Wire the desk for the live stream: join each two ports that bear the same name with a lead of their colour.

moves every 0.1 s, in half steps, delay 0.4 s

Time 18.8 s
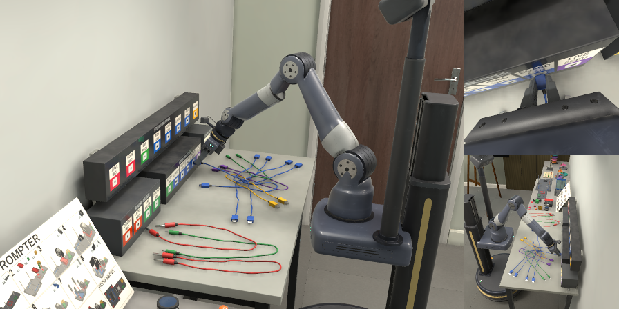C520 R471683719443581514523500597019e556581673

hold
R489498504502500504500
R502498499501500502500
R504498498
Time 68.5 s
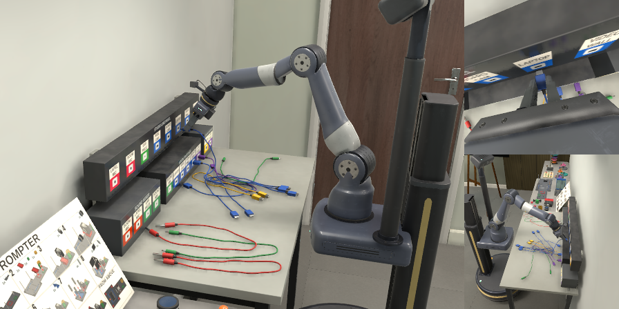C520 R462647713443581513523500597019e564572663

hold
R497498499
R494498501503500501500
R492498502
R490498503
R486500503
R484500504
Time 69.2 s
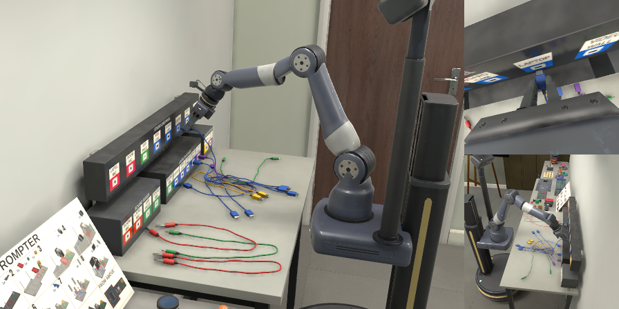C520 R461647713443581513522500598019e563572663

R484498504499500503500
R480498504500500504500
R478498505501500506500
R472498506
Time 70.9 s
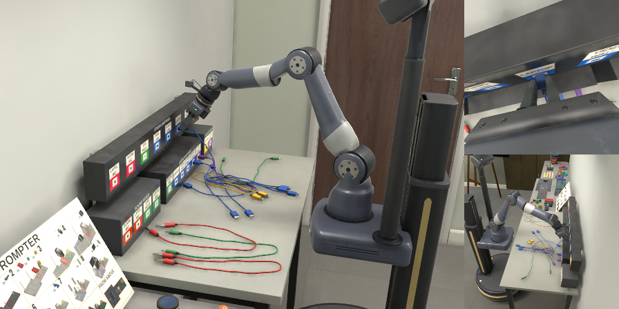C520 R458647714443581514523499597019e560574664

hold
hold
R508498498500500500500
R511498496
R516498496
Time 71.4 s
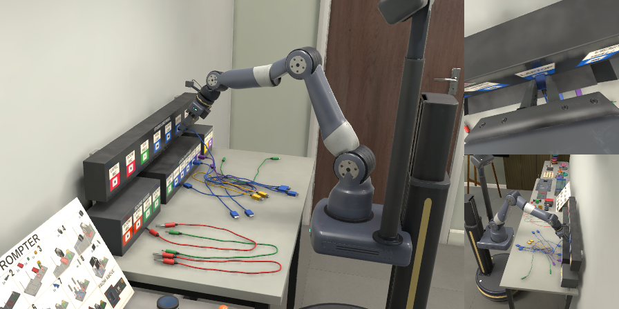C520 R458647714443581514523499597019e561574664

R519498494
R522498495
R519498497
R511498499
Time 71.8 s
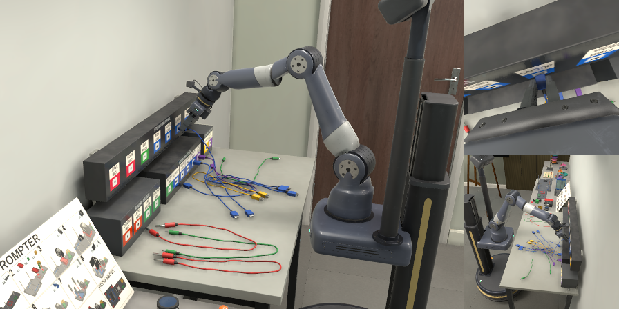C520 R458647714442580514523499597019e561574663

R506498499
hold
hold
hold
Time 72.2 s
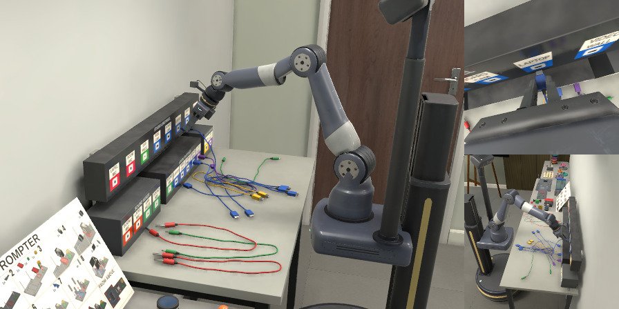C520 R462647713443581514523499597019e564572662

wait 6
R500498500
hold
hold
hold
R498498501498500496500
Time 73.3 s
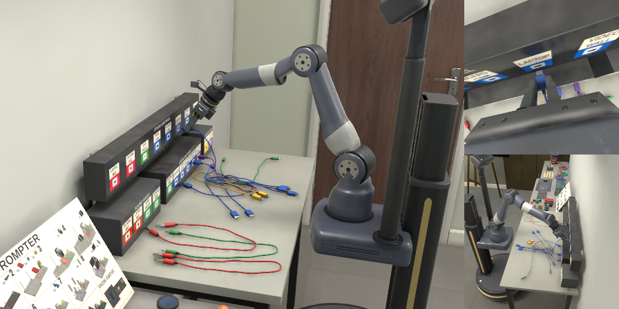C520 R462647713443581514523499597019e564572662

R495498503497500495500
R490500503
R488500502
R484498504
R484498504
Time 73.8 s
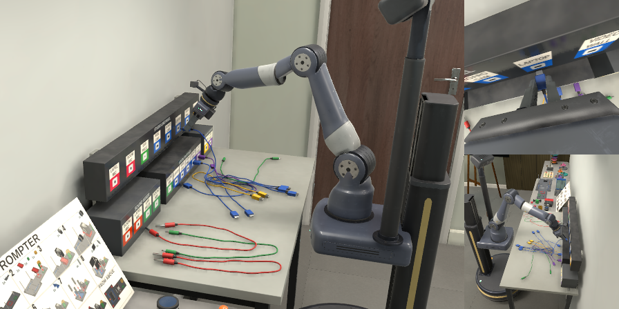C520 R462647713444581514523499597019e563572663

R482500505501500502500
R480500504502500504500
R478498505501500506500
R472498506502500508500
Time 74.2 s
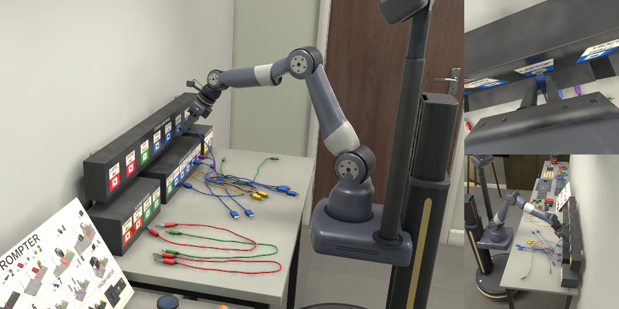C520 R459647713445582513523500597019e561574664

R470498507
hold
hold
R489498504502500504500
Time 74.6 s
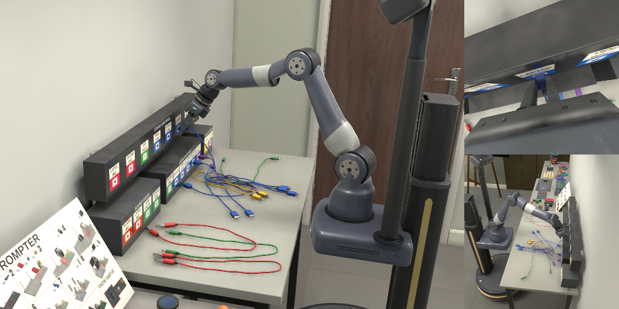C520 R458647714445582513523500597019e559576665

R500498500501500502500
R504498500501500502500
R502498499500500500500
hold
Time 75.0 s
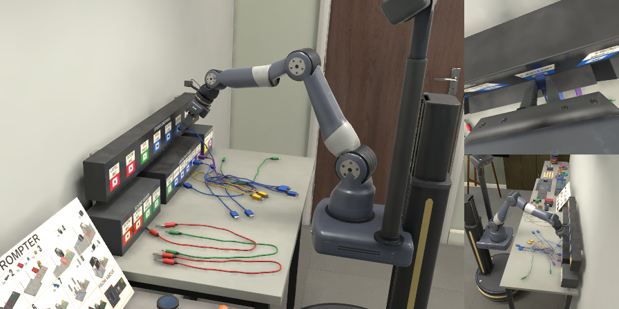C520 R458647714445583513523500597019e559576665

hold
hold
R502498499500500500512
hold
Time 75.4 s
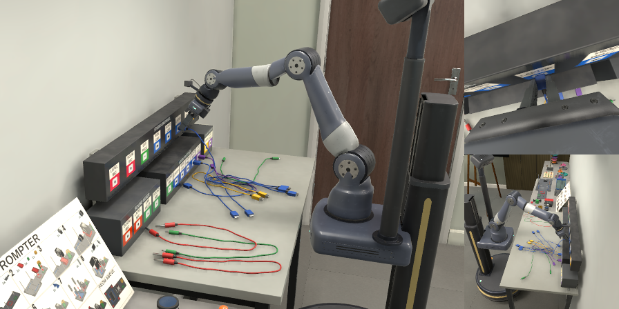C520 R458647714445583513523500597019e559575664

hold
hold
R506494499
R512482498
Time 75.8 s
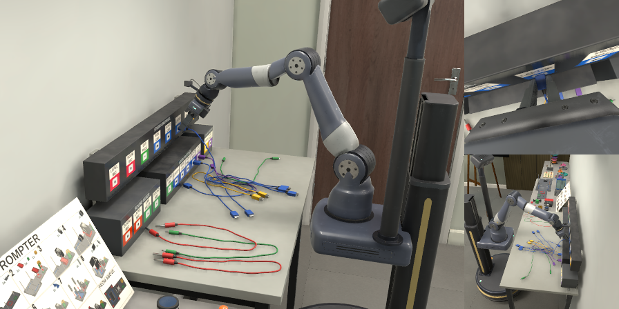C520 R458647714445583513523500597024e559575664

R526466490501500502507
R543450479501502502500
R551456460500506500500
R548484442500512500500
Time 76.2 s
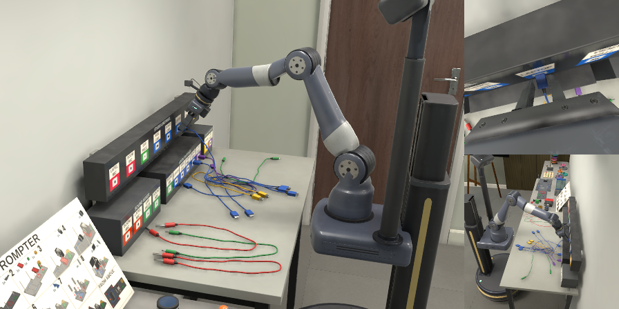C520 R458646714445583513523500597031e560575664

R536520428500518500500
R524550423500522500500
R515570423500522500500
R508582427500524500500
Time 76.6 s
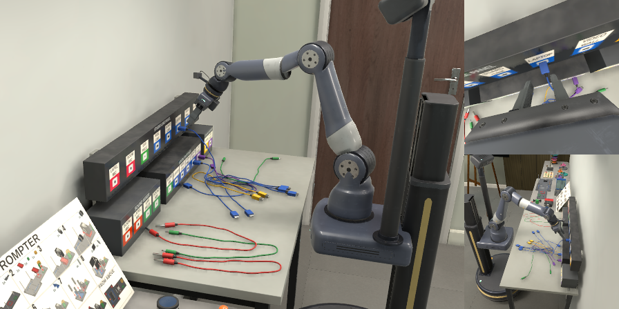C520 R467638707445582515526500597038e569569659

R501588440501524502500
R495598450499524503500
R491600466498522501500
R487596484500520500500
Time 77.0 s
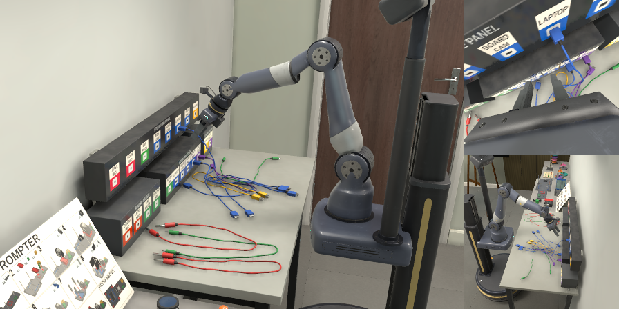C520 R472650691448582524541500591038e574565650

R485588497500516500500
R486572503
R490548508
R493530508
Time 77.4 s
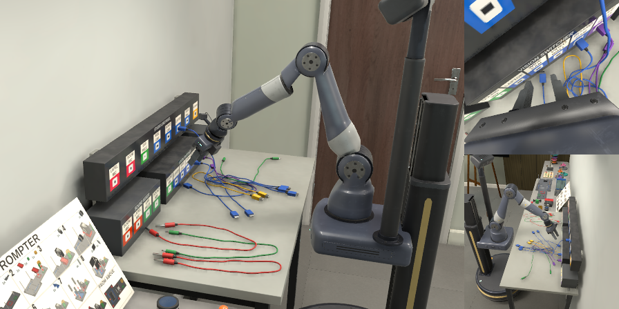C520 R471671682452582532556500583038e564569648

R496516505
R501506502
hold
hold
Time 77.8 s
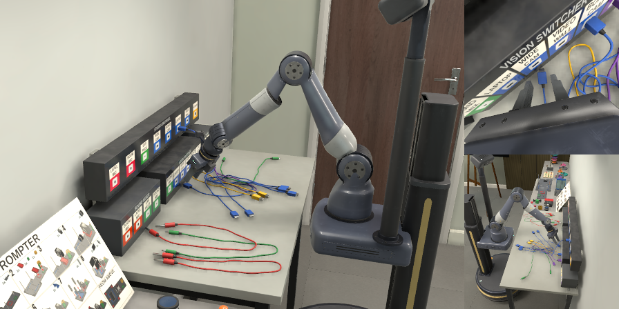C520 R467685682454582535560500580038e552576649

hold
hold
R500496500502500504505
R500492500504500507500
R503488501508500510500
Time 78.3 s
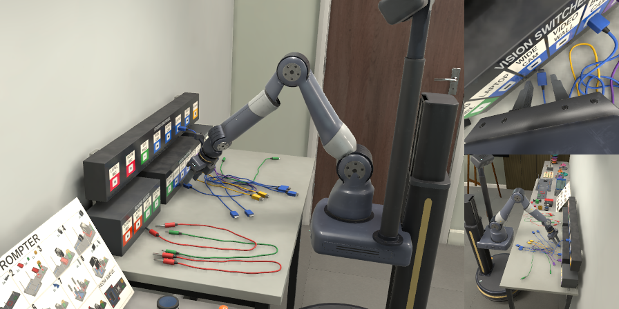C520 R467687683454582535560500580038e551577649

R503482501508498511500
R503474501509494513500
R504468498510492515500
R508466498509488513500
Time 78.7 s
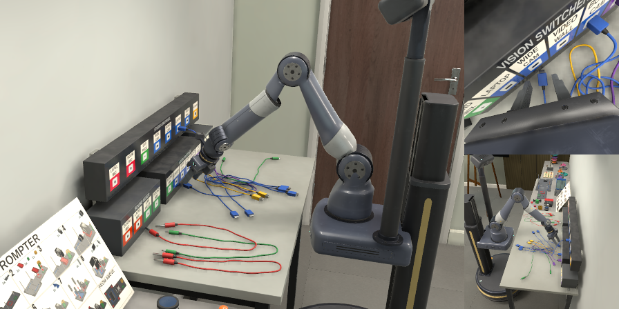C520 R467686683451579536560500580043e551577649

R511470499508484510500
R508496502501484502500
R502524504496486493500
R498530505495490491500
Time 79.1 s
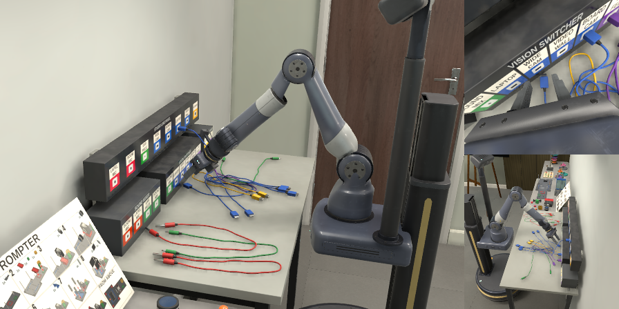C520 R467680682442571539556500583043e554574648

R497520504495494491500
R496512502495496491500
R496510502496496493500
R497510504496496493500
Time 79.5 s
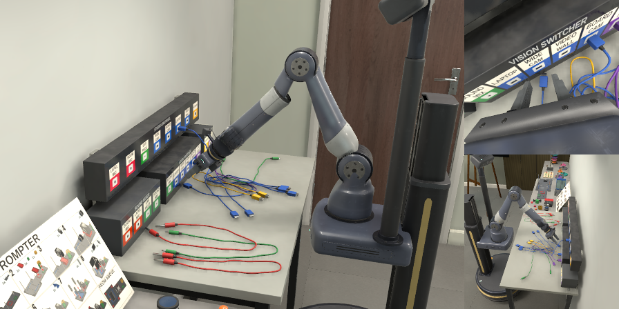C520 R468681683438572533547500588043e557573650

R497510504495498491500
R498510501495498491500
R497506499496498493500
R500504500496500493500
